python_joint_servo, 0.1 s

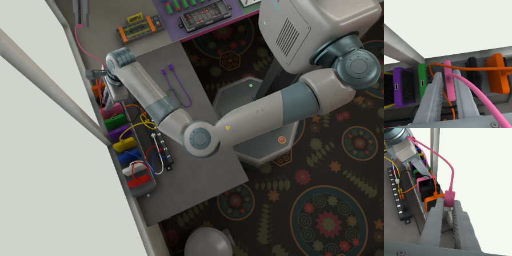R joints 79 69 -75 94 121 -54 -46, 680 -353 355, 41 68 -61, 86 -51 0, 16. L joints 77 1 -83 77 51 -86 74, 722 -111 199, 43 -1 -90, -2 -100 0, 19. Torso joints 802. Base. Camera 609 388 1226, -12 -27 -96, -91 42 0
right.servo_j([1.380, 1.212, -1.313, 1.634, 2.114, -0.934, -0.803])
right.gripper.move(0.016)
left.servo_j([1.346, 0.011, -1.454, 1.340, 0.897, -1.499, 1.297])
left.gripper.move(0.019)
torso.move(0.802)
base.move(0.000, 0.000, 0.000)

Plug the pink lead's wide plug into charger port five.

right.servo_j([1.338, 1.249, -1.339, 1.775, 2.054, -0.828, -0.730])
right.gripper.move(0.000)
left.servo_j([1.375, 0.034, -1.456, 1.464, 0.926, -1.568, 1.376])
left.gripper.move(0.022)
